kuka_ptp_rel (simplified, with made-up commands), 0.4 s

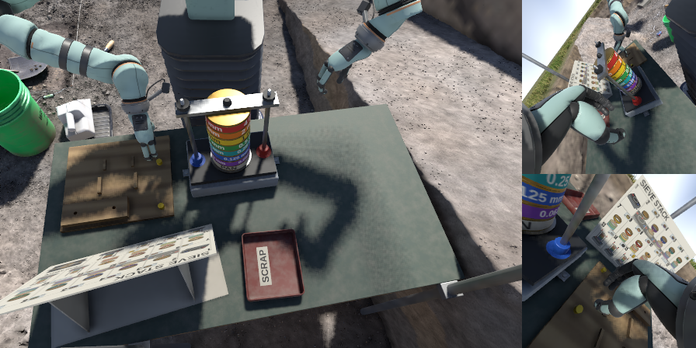R joints 66 58 -91 122 43 -77 115, 426 -153 832, 0 0 -100, 99 12 0, 28, tips 13 20 104, 17 60 105, 3 62 105. L joints 40 107 -42 126 137 -49 -27, 371 300 1022, 0 -1 -100, -47 88 -1, 36, tips 13 -15 104, 18 -63 105, 3 -64 105. Torso joints 269. Base. Camera 900 89 1587, -46 6 -89, 4 100 4

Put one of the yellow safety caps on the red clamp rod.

R: PTP_REL {A1 -6.72, A2 -2.64, A3 -1.16, A4 -5.30, A5 -9.56, A6 4.57, A7 -0.22}
R: GRIP(32.1)
R: SET_middle({middle_x 0.0, middle_y -0.2, middle_z 1.0})
